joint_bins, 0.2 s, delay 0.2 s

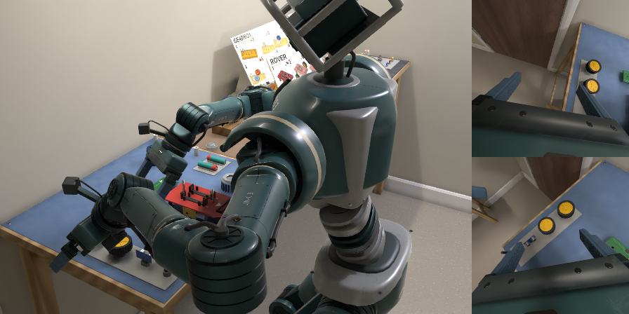R joints 70 7 -78 105 -128 69 36, 402 167 138, 29 57 -77, 87 -49 -4, 110. L joints 72 114 -81 143 -123 48 49, 352 406 165, 66 7 -74, 9 -100 -1, 110. Torso joints 363. Base. Camera -287 881 745, 46 -75 -47, -85 -52 0

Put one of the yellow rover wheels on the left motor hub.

133 125 117 130 116 122 147 255 128 128 128 128 128 128 128 255 128 128 128 128
